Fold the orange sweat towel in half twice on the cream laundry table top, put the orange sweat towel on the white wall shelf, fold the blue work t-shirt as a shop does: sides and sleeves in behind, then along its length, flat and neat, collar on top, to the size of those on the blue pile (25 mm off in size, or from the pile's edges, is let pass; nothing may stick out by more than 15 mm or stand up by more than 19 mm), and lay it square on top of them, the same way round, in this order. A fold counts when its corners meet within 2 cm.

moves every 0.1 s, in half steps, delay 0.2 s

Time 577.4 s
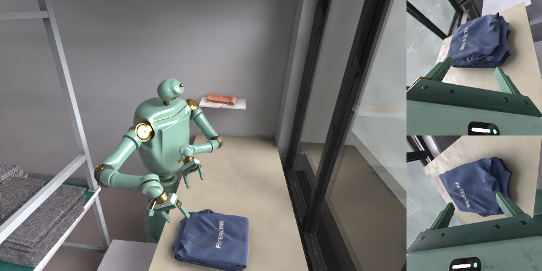C528 R476715447549587496417548528096e386680482 L493723519528549417425565513099e526710617

R507506523516520514497 L517506522497504507500
R508508525516518514500 L517508520497504507500
R508510527518518516500 L517510518497504507500
R508510529518520516500 L517510518497504507500
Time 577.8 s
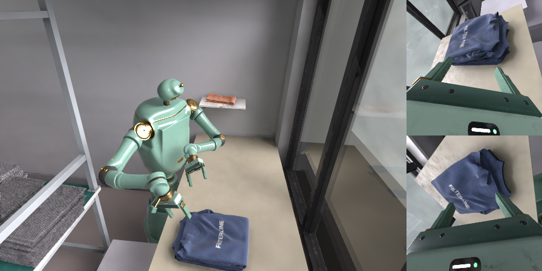C528 R478717452539592500418535546093e392681481 L496725524523548415422561514099e532709624

R508508529516520514497 L518508516495504507500
R508508529516518514500 L518508514495504507500
R507510531516518514500 L518510512497504507500
R507512533518520514500 L519510507497502507500
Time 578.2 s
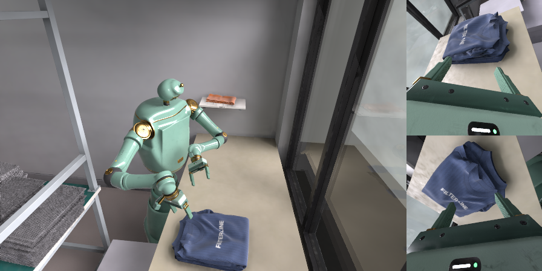C528 R480719458529595507423519561090e398682480 L500727527518546413419558514099e536708631

R509510531516520514497 L519510505497502507500
R509510531514520512500 L519510503495504509500
R509510533512522510500 L520510501495504509500
R509512533505526507500 L520512499495504509500
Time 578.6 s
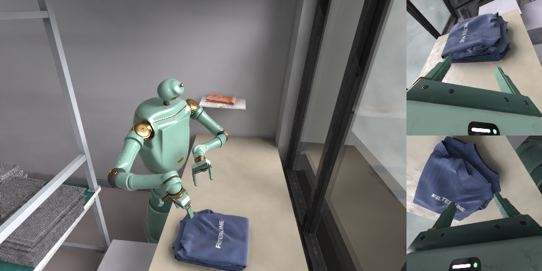C528 R482722465521597515432504573087e403682479 L504729528513545412417553515099e539707637

R511514535501528504496 L520512499493504509500
R511516535499528504500 L520512499493504509500
R511516537499528504500 L524514499495504509500
R512516539499528504500 L524516499493504509500
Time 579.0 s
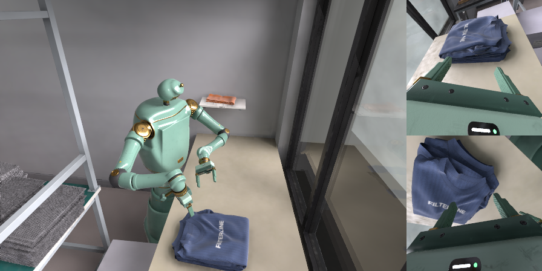C528 R484725472520597512449500586083e403683479 L509732528508542410414548515099e540706641

R512518539499528504496 L526516498493504509500
R512518541498530502500 L526516498493504509500
R510520543498528502500 L526516496493504509500
R510520539501526504500 L524516497495504509500
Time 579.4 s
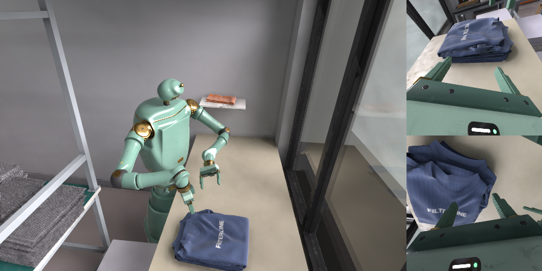C528 R487729480519598506469500595079e405685479 L514736527502538408411543515099e541706645

R509516535501522504500 L522514497497502507500
R506510525500516502500 L516510498497502505500
R503508518500512502497 L510508501497502505500
R501504510 L504504501
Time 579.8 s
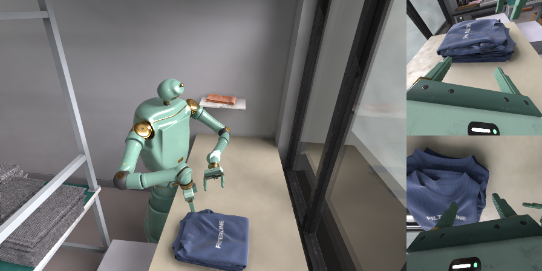C528 R489733488518598503485500599079e407687480 L519739526498535406409539516099e541706646

hold
hold
hold
hold
hold
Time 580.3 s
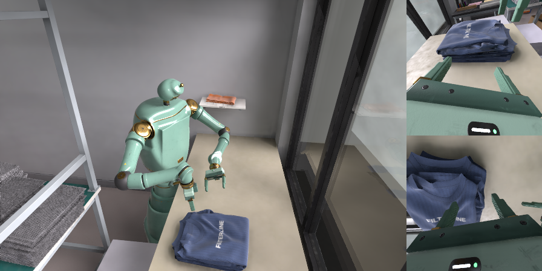C528 R489733489517599502488500599076e408687480 L520740527498535406409538516099e541707647

R498500500496496499500
R494500501492494497496
R492500503487490496500
R492500503483484494493
R492500501479482493500
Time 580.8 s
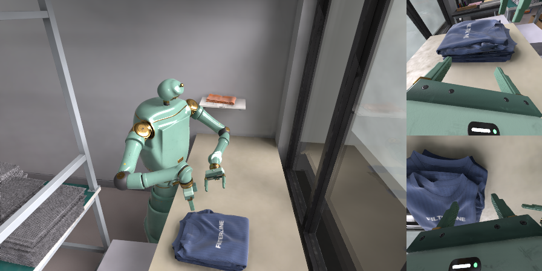C528 R488733489519598498483506598072e407687480 L520740527498535406409538516099e541707647

R490502501477480491496
R490504501477478491500
R490504501477478493496
R492504501477478493500
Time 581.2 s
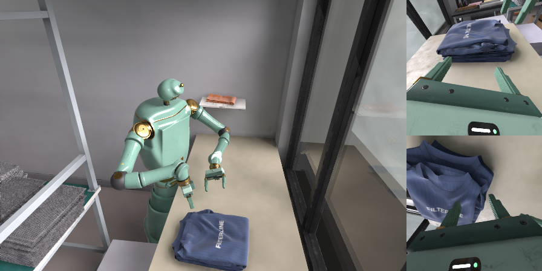C528 R486734489526595485470523592063e402687481 L520740527498535406409538516099e541707647

R494506501477478491495
R494508501477480491500
R494510501475480492496
R496510501475478492500
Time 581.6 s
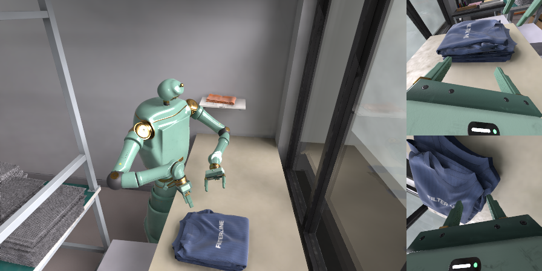C528 R485735489535590473457541581054e397688482 L520740527498535406409538516099e541707647

R498510500477478491496
R498510500477478491500
R498512500477478491495
R500512500477478493500
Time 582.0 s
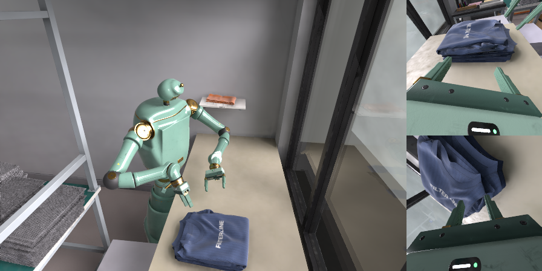C528 R485738489545581464448557564046e392688483 L520740527498535406409538516099e541707647

R502512498477480491497
R502514498478482487500
R502518500480482485500
R504524499483484482500
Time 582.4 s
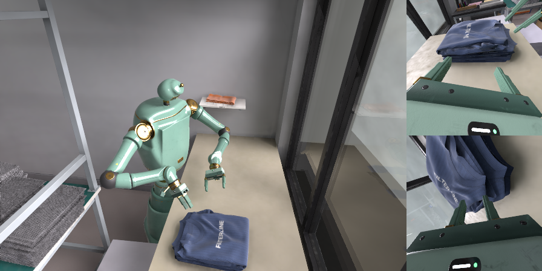C528 R485741489557571459444570544038e388689484 L520740527498535406409538516099e541707647

R506530499485486480496
R506532499487488480500
R504532499489490481500
R502524500492492485500
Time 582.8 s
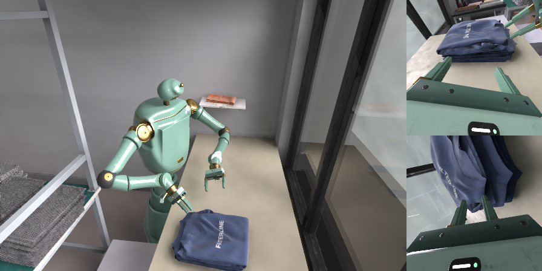C528 R486747489570557458451582530034e384691487 L520740527498535406409538516099e541707647

R502516500495494491500
R500508500
hold
hold
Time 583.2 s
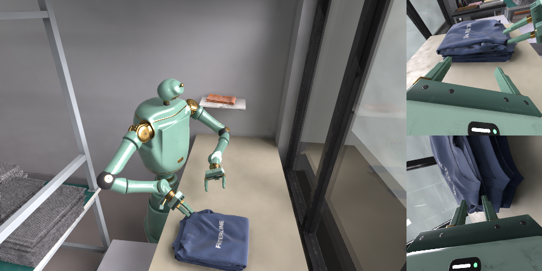C528 R487751489576550459456586524034e383693488 L520740527498535406409538516099e541707647

hold
R502500500
hold
R504502497
R506502497
R508502497
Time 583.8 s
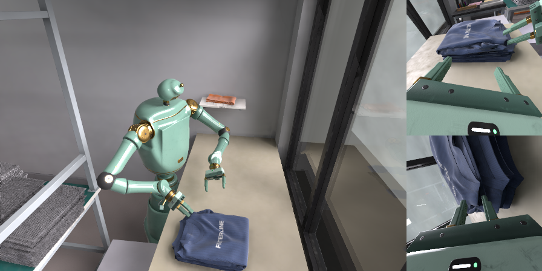C528 R487751489576550459456586524034e383694488 L520740527498535406409538516099e541707647

R508502497
R509502495
R509502495
R509502495
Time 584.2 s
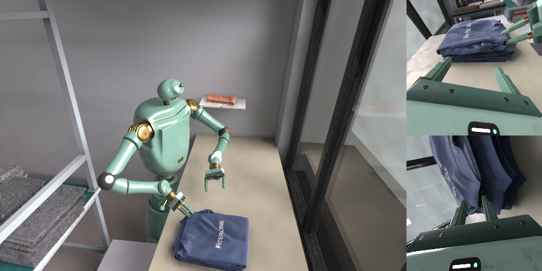C528 R488752488576550459456586524034e384694488 L520740527498535406409538516099e541707647

R509502495
R509502495
R509502495
R509502495
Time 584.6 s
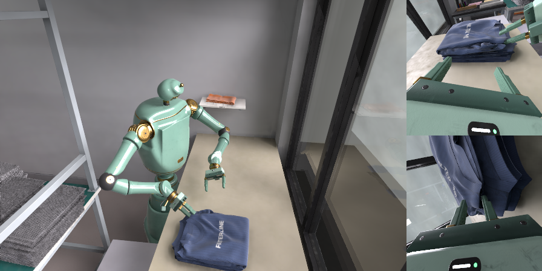C528 R490752487576550459456586524034e385695488 L520740527498535406409538516099e541707647

R511500494
R509500495
R508502497
R506500497
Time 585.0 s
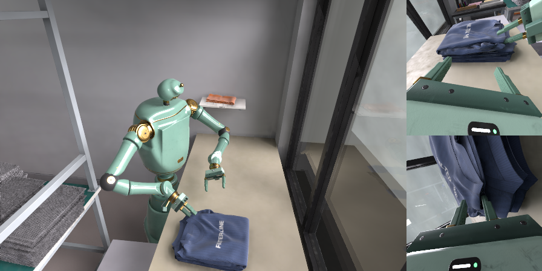C528 R492752486576550459456586524034e387696488 L520740527498535406409538516099e541707647

hold
hold
R502500500
hold
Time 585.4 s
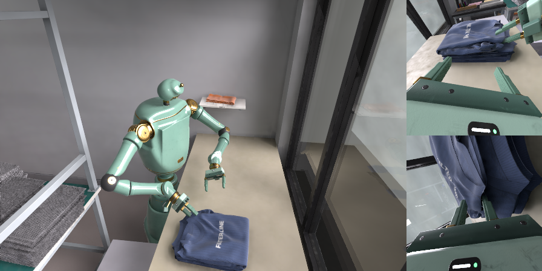C528 R493752485576550459456586524034e387696488 L520740527498535406409538516099e541707647

hold
R498506500500500498488
R496512503500500498466
R495514505
R493514505
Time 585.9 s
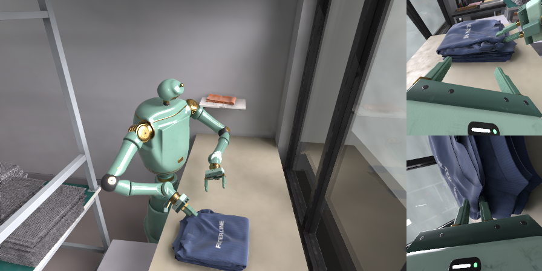C528 R493753486576550459456587524004e387697489 L520740527498535406409538516099e541707647

R494510503
hold
hold
hold
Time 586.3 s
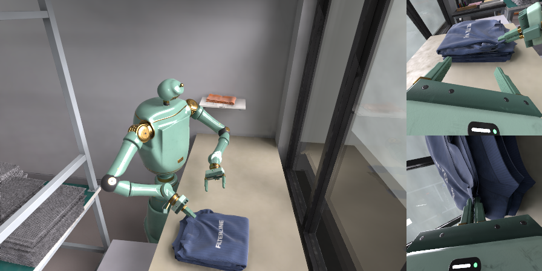C528 R492755486577549459457587524004e387698489 L520740527498535406409538516099e541707647

R496502503
R494502503
R492502503
R491502505
R487502506500500502500
R485502508
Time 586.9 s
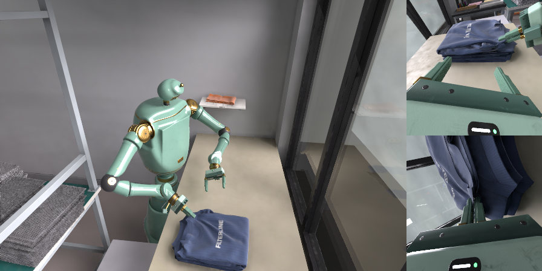C528 R491755486577549459457587524004e386698489 L520740527498535406409538516099e541707647

R485502508
R487502508
R487502508
R489502506
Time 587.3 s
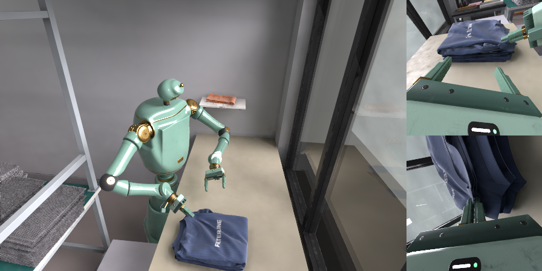C528 R489755488577549459456587523004e384697490 L520740527498535406409538516099e541707647

R491502505
R493502505
hold
hold
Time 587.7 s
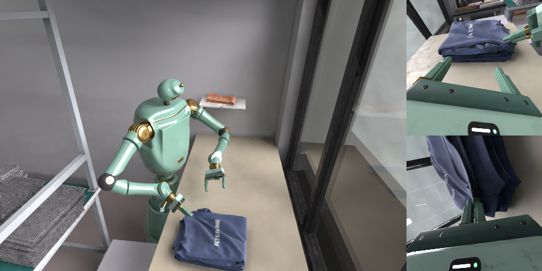C528 R487755489577549459456587523004e383696490 L520740527498535406409538516099e541707647

hold
R498498500503500504500
R498492500503502506500
R502484498505504507500
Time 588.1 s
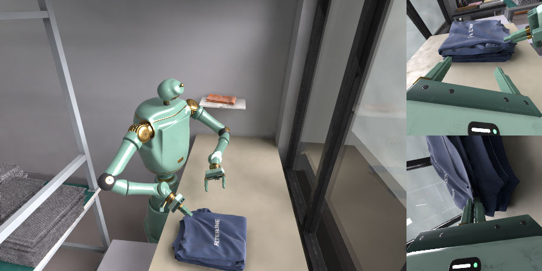C528 R487755489576550459456586524004e383696489 L520740527498535406409538516099e541707647

R505478495506504511500
R507474493508506513500
R509474491508506515500
R511472490508506515500
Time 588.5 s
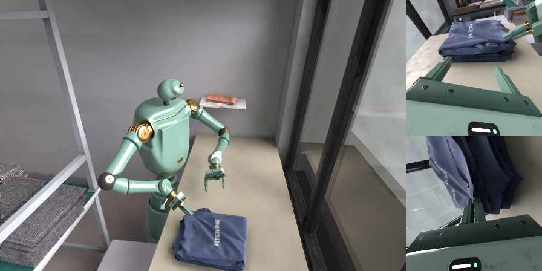C528 R488751488571558459450582529004e385693487 L520740527498535406409538516099e541707647

R511472490508508515500
R510472488510508513500
R510472486510508513500
R508474485508508513500
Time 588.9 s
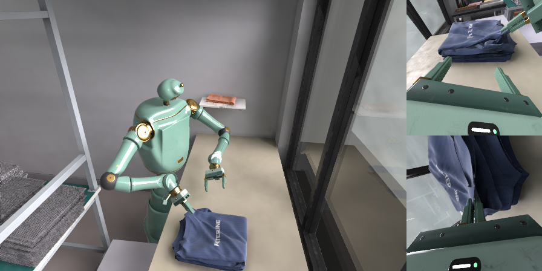C528 R490745485562567459444574537004e389691485 L520740527498535406409538516099e541707647

R510474484508508513500
R510474484510508513500
R510476484510506513500
R510476484512506512500
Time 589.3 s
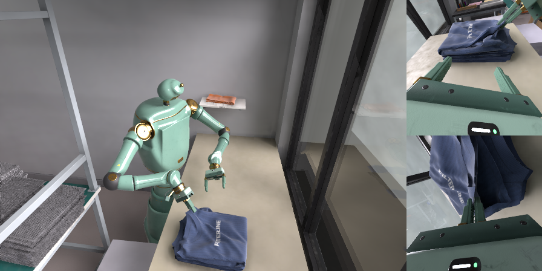C528 R492739482553575461440566545004e394690483 L520740527498535406409538516099e541707647

R512476484514504512500
R512476484516502512500
R512478484516502510500
R512478482516502510500
